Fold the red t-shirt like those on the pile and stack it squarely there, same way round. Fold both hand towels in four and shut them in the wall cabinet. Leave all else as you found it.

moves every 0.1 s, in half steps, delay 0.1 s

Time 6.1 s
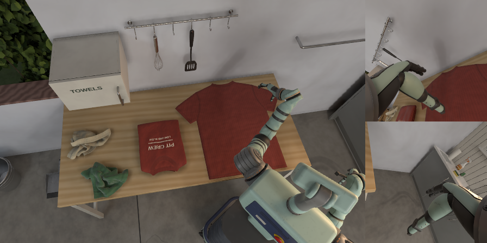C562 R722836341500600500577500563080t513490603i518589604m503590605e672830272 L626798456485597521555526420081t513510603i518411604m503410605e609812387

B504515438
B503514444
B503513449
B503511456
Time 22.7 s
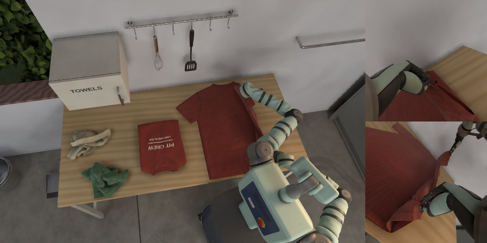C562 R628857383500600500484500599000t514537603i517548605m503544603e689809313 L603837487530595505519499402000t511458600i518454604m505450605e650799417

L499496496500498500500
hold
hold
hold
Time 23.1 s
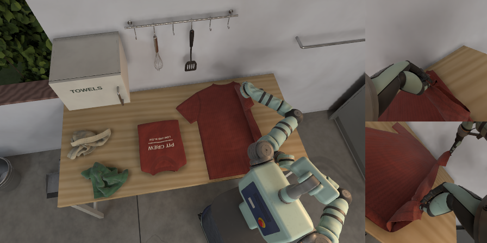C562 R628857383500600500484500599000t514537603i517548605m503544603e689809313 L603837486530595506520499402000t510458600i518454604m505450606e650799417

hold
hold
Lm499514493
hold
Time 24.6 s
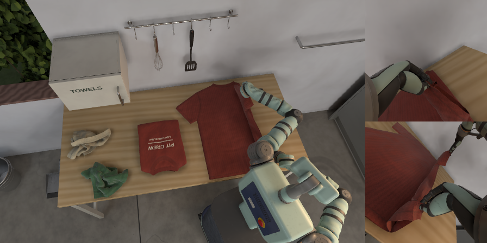C562 R628857383500600500484500599000t514537603i517548605m503544603e689809313 L603837486530595506520499402000t509457600i517456604m501450606e650799417

R503496498 L503496498 B498501500
R504498499 L505496497 B497501500
R507498500 L506496498 B496501500
R510496498m501492496 L510496500 B494501500
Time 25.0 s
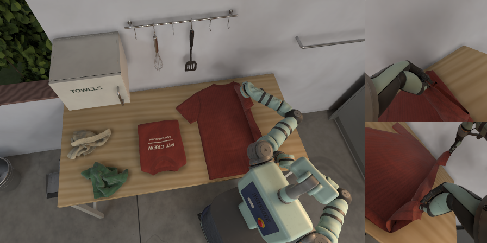C562 R628857383500600500484500599000t514537603i517548605m503544603e689809312 L604837486530595505520499402000t509457600i517456604m501450606e650799417

R513496498 L513494501 B493502500
R514498500 L514494500 B492502500
R516498501t504530481 L517496500 B491502500
R518496502 L519496499 B491502500
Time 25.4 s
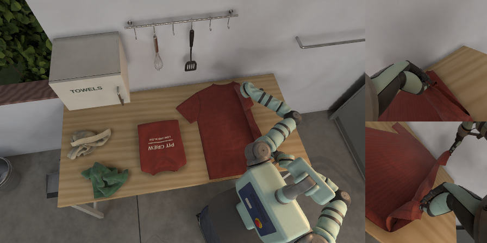C562 R628857383500600500484500599000t514537603i517548605m503544604e687809310 L604837487530595506520499402000t509457600i517456604m501450606e648800414

R520496501 L520496501 B490503500
R524498500 L523496501 B488503500
R524498503 L523496501 B487503500
R523496501 L524496500 B487503500
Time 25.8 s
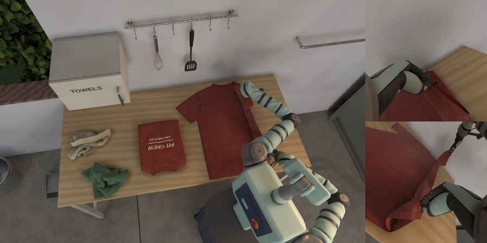C562 R628857383500600500484500599000t514537603i517548605m503544604e685809308 L604837487530595505520499402000t509457600i517456604m501450606e646800412

R527496501 L526496502 B486503500
R528498502 L528496502 B486503500
R528498502 L531496503 B485504500
R531496503 L531496503 B485504500
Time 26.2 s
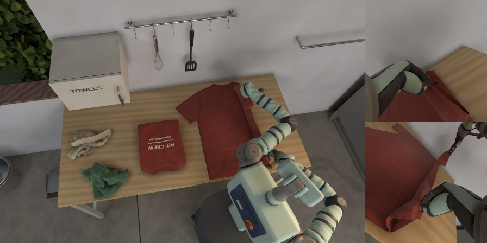C562 R628857383500600500484500599000t514537603i517548605m503544604e680809303 L604837487530595506520499402000t509457600i517456604m501450606e641801406

R531496503 L529496504 B484504500
R531496503 L531496503 B484504500
R531496503 L530496501 B484504500
R531496503 L531496503 B484504500
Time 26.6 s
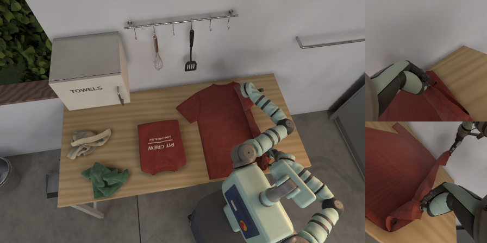C562 R628857383500600500484500599000t514537603i517548605m503544604e675808300 L604837487530595506520499402000t509457600i517456604m501450606e635802402

R533498502 L534496503 B483504500
R531498503 L531496503 B484504500
R529496504 L530496501 B484504500
R531496503 L531496503 B484504500
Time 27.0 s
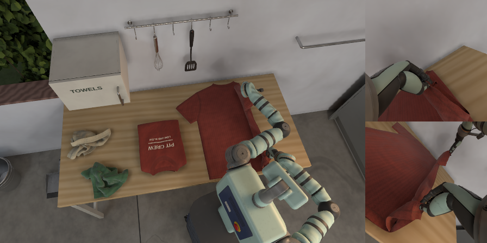C562 R628857383500600500484500599000t514537603i517548605m503544604e669808297 L604837487530595505520499402000t509457600i517456604m501450606e630802398

R531498503 L529496504 B485504500
R528498502 L528494502 B485503500
R528498502 L528496502 B485503500
R527496501 L526496499 B486503500
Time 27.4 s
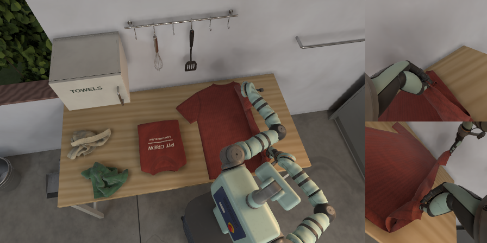C562 R628857383500600499484501599000t514537603i517548605m503544604e665808294 L604837487530595505520499402000t509457600i517456604m501450606e625803396

R526496502 L524496500 B487503500
R524496503 L526496502 B488503500
R523496501 L523496501 B489503500
R520498501 L520496501 B489503500
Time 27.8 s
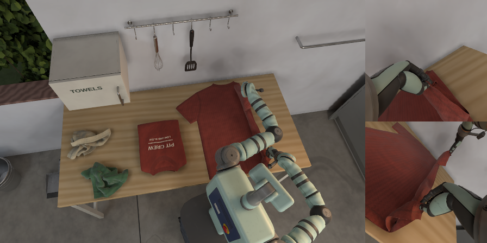C562 R628857383500600500484500599000t514537603i517548605m503544604e660808292 L604837486530595506520499402000t509457600i517456604m501450606e620803393

R517498500 L517496500 B490503500
R514496500 L514494500 B491502500
R514496500 L514496500 B493502500
R513496498 L514496500 B494502500
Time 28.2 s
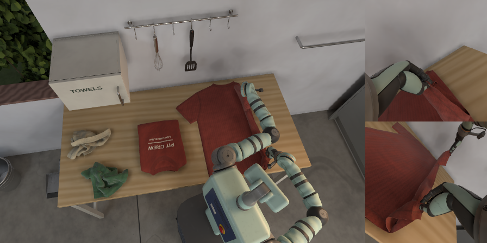C562 R628857383500600500484500599000t514537603i517548605m503544604e655808291 L603837487530595506520499402000t509457600i517456604m501450606e616803392

R512496499 L512496499 B495501500
R507498500 L506496498 B495501500
R503496498 L503496498
R500496497 L500496497 B498500500
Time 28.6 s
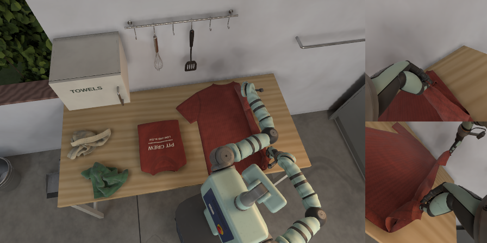C562 R628857383500600500484500599000t514537603i517548605m503544604e654808290 L603837487530595506520499402000t509457600i517456604m501450606e614803391

hold
hold
hold
L499496498
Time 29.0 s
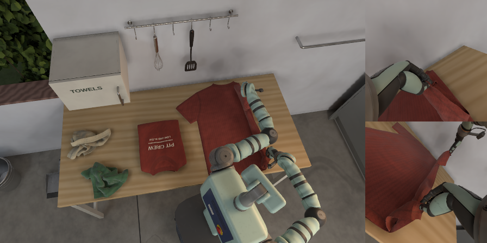C562 R628857383500600500484500599000t514537603i517548605m503544604e653808290 L603837486530595506520499402000t509457600i517456604m501450606e613804391

hold
hold
hold
hold
R498500497501500492500 L492504496504502492500
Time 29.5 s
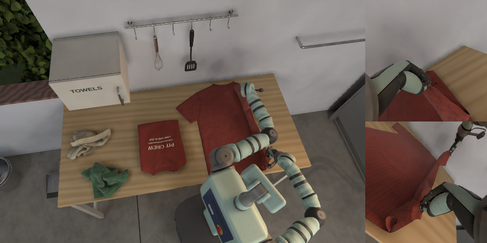C562 R628857383500600500484500599000t514537603i517548605m503544604e653808290 L603837487530595506520499402000t509457600i517456604m501450606e613803391

R495504496505500482500 L485514496507506483500
R492506499504500478500 L481516497508508480500
R492506499504500478500 L481516497508506480500
R493506497505500479500 L481518497506506481500
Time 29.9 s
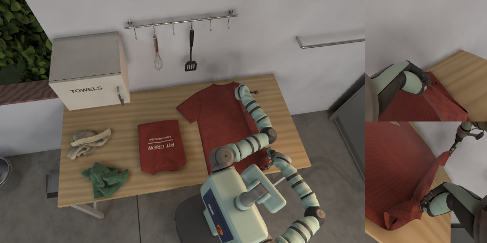C562 R628859383513599502484500599000t514537603i517548605m503544604e653808291 L601841486541591508516502401000t508457600i517456604m501450606e613805392

R495508496503500481500 L482518495506508481500
R495508496502500479500 L482516495508508480500
R495506496504500478500 L482516495508506480500
R493506497505500479500 L481518497508506480500
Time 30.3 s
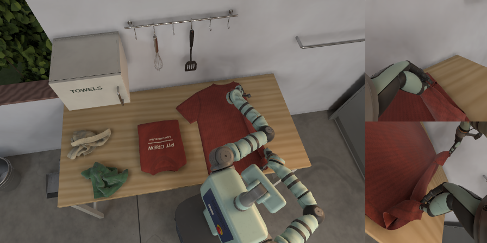C562 R627861383531595505484500599000t514537603i517548605m503544604e651808293 L597846486556582511511506401000t508457600i517456604m501450606e610807396

R493508497503500481500 L482518495508508480500
R493508497502500479500 L483518497506508481500
R493506497502500479500 L483518497506506481500
R492508496503500481500 L479518495506504481500
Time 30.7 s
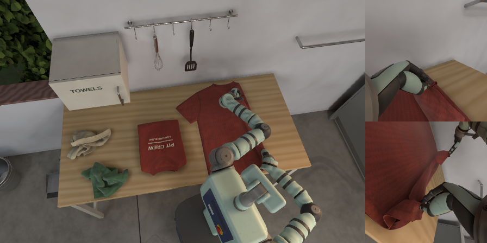C562 R626863383545589507484500599000t514537603i517548605m503544604e649810295 L594850486569572512507510401000t508457600i517456604m501450606e606809401

R492506496503500483500 L477518494506504484500
R491506497502500486500 L477518494507504485500i499518490
R491506497502500486500 L478520496507504485500
R491506497503500483500 L478520496507504485500
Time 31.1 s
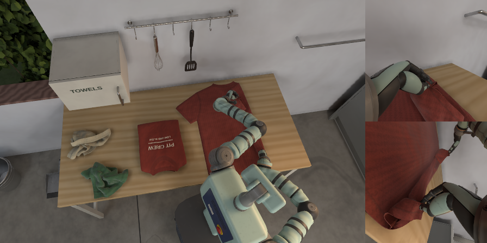C562 R625865383555583509484500599000t514537603i517548605m503544604e647811297 L590855486577563513505514401000t508457600i517457603m501450606e602811406

R489506498503500483500 L477520494507502485500e477524516
R491506497502500486500 L477518494507502485500e477538509
R491506497502500486500 L477520494507502485500e475546505
R491506497503500483500 L478520493507504485500e473548504
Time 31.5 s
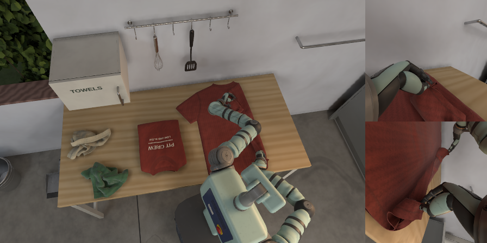C562 R624867383563577510484500599000t514537603i517548605m503544604e645813299 L585859485583554514505518402000t508457600i518457603m501450606e598815408

R491508497503500483500 L477520494507504485500e472550502
R491508497502500486500 L478518496507502485500e470550499
R493504497504500488500e486518505 L479518495506502488500e472544498
R495502496501500492500 L487510495504502492500e482528498
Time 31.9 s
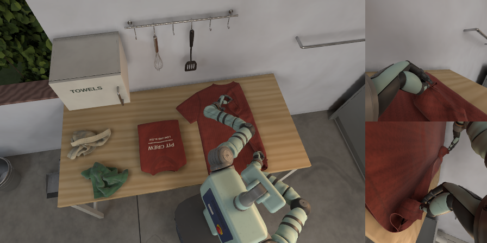C562 R622869383572569512484500599000t514537603i517548605m503544604e642815301 L581864485588544515505522403000t508457600i518457603m501450606e592826409

hold
hold
hold
hold
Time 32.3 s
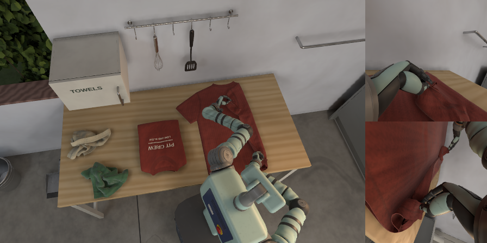C562 R622869383573567512484500599000t514537603i517548605m503544604e641817301 L580865485590542515505523403000t508457600i518457603m501450606e589829409

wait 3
R492500496500500497500e493514500 L491500494500500497500
R484502491501500494500e489524498 L481504494503500493500e484522499
R482502491503500493500e486528498 L477506492501500492500e481530497
R480504489503500493500e486526498 L477506492501500492500e481526497
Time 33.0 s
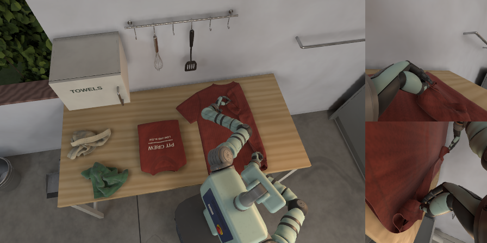C562 R621870382574566512484500599000t514537603i517548605m503544604e640820301 L578866484590540515506524403000t508457600i518457603m501450606e588831409

R483504490501500494500e486520500 L478506493501500492500e479524498
R484502491501500494500e488514504 L480506492503500493500e481524497
R490500492e492506503 L488502494502500496500
hold
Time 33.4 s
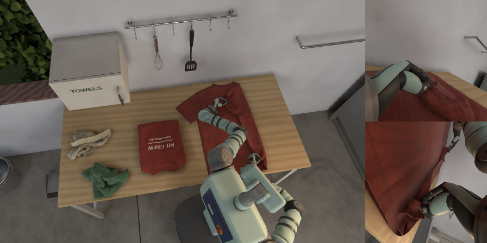C562 R617871381577562513484500599000t514537603i517548605m503544604e637825301 L574868483593535515507525403000t508457600i518457603m501450606e584836408

hold
L498496497
hold
Rt504529482 Lt509477486i499517491
R498496497t502520490i499483493m501495498 L497496500t507486493i499510495m503510495e496510498
R497498495t500502499i500495498m501503500 L496496501t505504501i500499500m502503498e493516493
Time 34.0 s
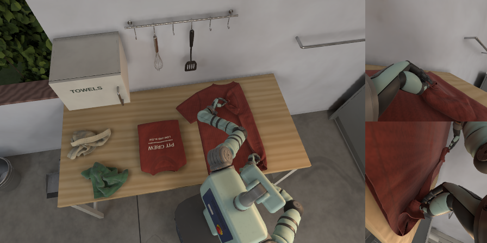C562 R617871381578562513484500599000t514537603i517548605m503544604e637825301 L573868483593534515507525403000t508457600i517457603m501450606e583836408

R497498492t499491502i500502500m500506502 Lt505514504i500492502m502499499e493516493
R497496492t499491502i501502500 L497496500t505516504i501491502m501500499e494514492
R497496492t499487501i501506500m500508501 L497496500t507519504i500488502m501497499e493516493
R498496494t500493500i500504500m500504500 L496494501t503510502i500493501m500498500e493514493
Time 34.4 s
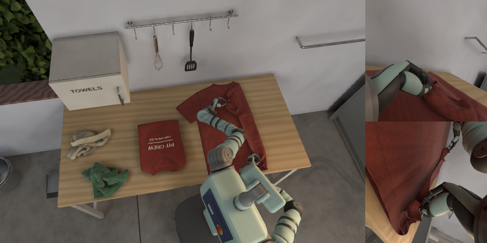C562 R616871380578562513484500599007t513530604i518550605m503550605e637825300 L572868483593534515507525403007t512470604i518450605m503449605e582840406

R498498494t500494500i500505500m500505500 L496496501t500506500i500495500m500495500e491514494
R498498494t500498500i500502500m500502500 Lt499501500e490514492
R497496492t500496500i500505500m500505500 L497496500t499503499i500497499m500495500e492514491
R497496492t500497500i500503500m500503500 L496494501t499502500i500498500e491514494
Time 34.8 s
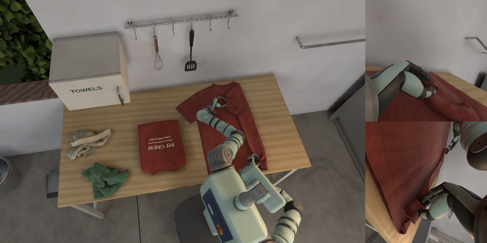C562 R616871379578562513484500599019t513523604i518555605m503555605e637826300 L572868484593534515507525403021t513477605i518444605m504445605e580843405

R498498494t500494500i500506500m500506500 L496496501t500505500i500495500m500495500e491514494
R498496494t500497500i500503500m500503500 L497496500t500503500i500497500e491512494
R497496492t500494500i500506500m500506500 L496496501t500505500i500495500m500495500e490512492
R493494493t500497500i500502500m500502500 L492494499498500501500t500503500i500497500m500497500e489512495
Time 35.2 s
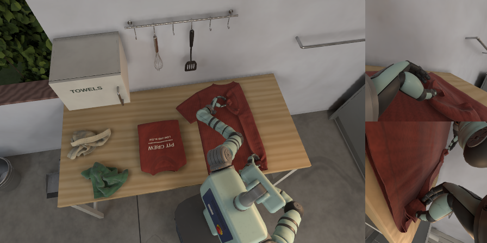C562 R615871378578562513484500599028t512519604i518560605m503560605e638826299 L571868485593534515507525403028t513481604i518440605m504440605e579845403

R484480494499500508500t500495500i500505500m500505500 L478484496497500507500t500505500i500495500m500496500
R475468493497500517500t500497500i500502500m500502500 L464474494499500513500t500503500i500497500
R473464492497500517500t500496500i500504500m500504500e502490503 L459470490499500516500t500504500i500496500m500496500
R471464493497500517500e504476512 L459472490498500514500t500503500
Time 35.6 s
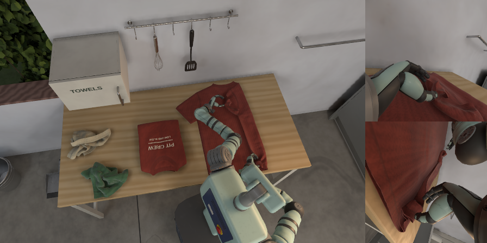C562 R612868377573567512484500599037t512515604i518564605m503564605e638826299 L567866485591539515506524403037t513485604i518436605m503436605e576847403

R471464493498500518500t500496500i500504500m500504500e506464515 L460472491498500514500t500504500i500496500m500496500
R474468494497500517500e505464514 L464474491499500513500
R485480496e501478509 L479484495i500498500
Re501492504
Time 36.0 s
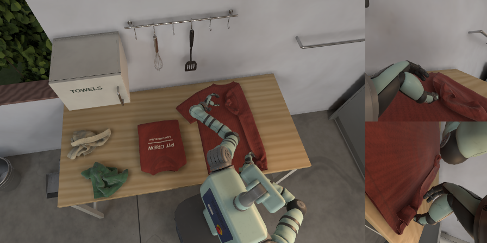C562 R605861376564576511483500599045t512511604i518568605m503568605e639819302 L558861483586550515503523403045t512489604i518432605m503432605e573847406

L500496497500500500500
hold
hold
R513498498500500510500t501502500i500499500m500499500e515480494 L519494499494498512500t500503500i500497500m500497500
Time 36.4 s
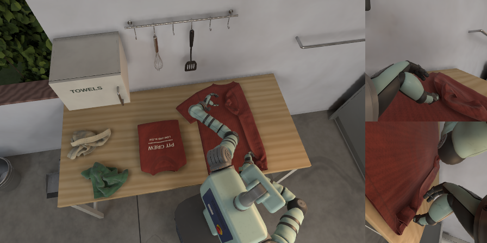C562 R605861376563577510484500599045t512510604i518568605m503569605e639819302 L558861483585550514503523403046t512490604i518431605m503431605e573847406

R527498501498500518500t501503500i500497500m500497500e530464487 L541490503489494522500i500498500m500498500
R536498502498500521500t501506500m500498500e531472481 L551488503487492526500t500506500i500495500m500495500
R537498501496500522500t501514498i500492499m500496499 L551490503487492526500t500502500i500498500m500498500
R534498500496500522500t500502500i500499500m500499500 L549490505487492526500t500507500i500494500m500494500
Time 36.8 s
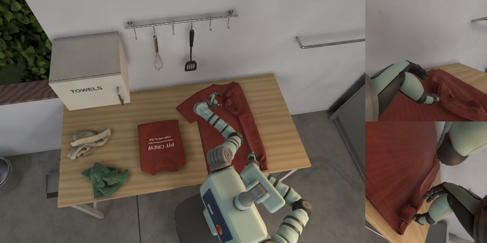C562 R611861377553584509484500599039t513514604i518566605m503567605e646813298 L566860484576564513504515401053t512493604i518428605m503428605e582845402

R531500503498500521500t500509498i500493499m500495499 L547490504488492525500t500502500i500498500m500498500
R531504503499500516500t499495501i500501501m500499501 L548490503488492525500t500507500i500493500m500493500
R533506502498500511500m500499500 L549492505488492525500
R533508502499500508500 L555498506492494523500
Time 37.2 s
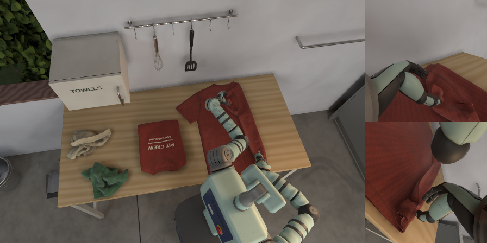C562 R618863378541591507484500599030t513519604i518562605m503563605e650814293 L577859485561579510508506401063t512498605i518423605m503423605e588844397

R534508503499500508500i500501500 L559504505493494517500m500498500
R534508503499500506500 L561506504495494513500
R531508503499500506500 L562508505495494513500
R520510501 L562508505495494513500
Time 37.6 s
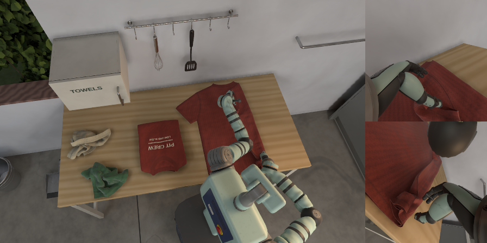C562 R625865378536593506484500599035t512515605i518563606m503564605e652814290 L588861487550586508512503401069t512502604i518420605m503420605e592843394

R512512499500500503500 L557508504495494513500
R503514498 L534514500
R500514497 L512520496500498503500
R498514497 L500522497
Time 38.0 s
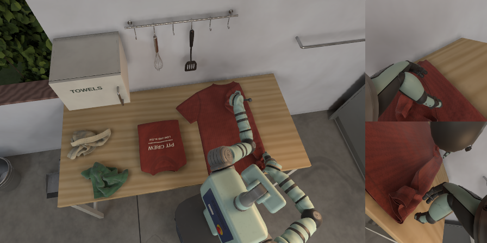C562 R628868379534594505484500599035t512515605i518563606m503564605e652816289 L599865488542591507516500401069t512502604i518420605m503420605e594842391

R498514497 L499522498
R495510496502500499500 L500520497
R489506495 L498518494
R487502495502500496500 L485510493500500497500
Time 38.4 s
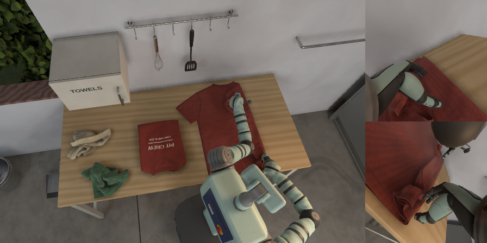C562 R628872379534594505484500599035t512515605i518563606m503564605e651818289 L600870488541591507516500401069t512502604i518420605m503420605e592845390

R484500494501500494500 L473502489501500494500
R481498494501500494500 L466500487501500494500
R483498493 L464498486502500496500
R484500494500500497500 L466498487500500497500
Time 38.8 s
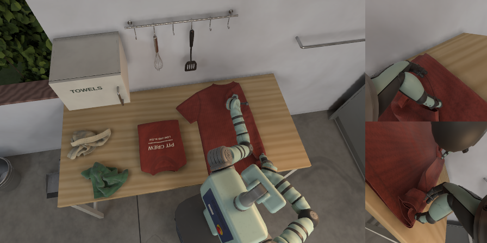C562 R625872378537593506484500599035t512515605i518563606m503564605e650820289 L595872486544589507516500401069t512502604i518420605m503420605e591847389

R484500494501500494500 L466498487499500496500
R483500493501500494500 L466498487501500494500
R483498493 L466498487501500494500e496504501
R484498494500500497500 L466498487e497502502
